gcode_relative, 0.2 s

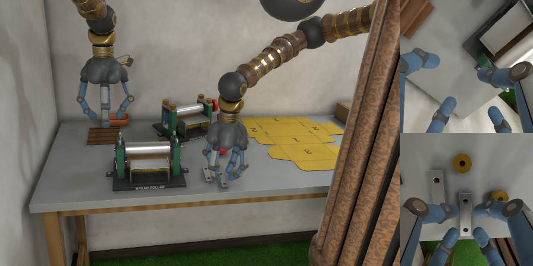R 348 207 34, 0 0 -100, -84 -54 0, 39, tips 0 -30 178, 29 0 178, 0 28 178, -30 0 178. L 537 536 188, 0 0 -100, -15 -99 0, 55, tips 0 37 179, 67 0 179, 0 -37 179, -67 0 179. Base. Camera -489 649 594, 84 -35 -41, -36 -93 6

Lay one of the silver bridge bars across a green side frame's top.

T1 G91 G1 X1.2 Y1.0 Z-5.9 A0.0 B0.0 C0.0 S45.0
T2 G91 G1 X0.0 Y0.0 Z0.0 A0.0 B0.0 C0.0 S54.8
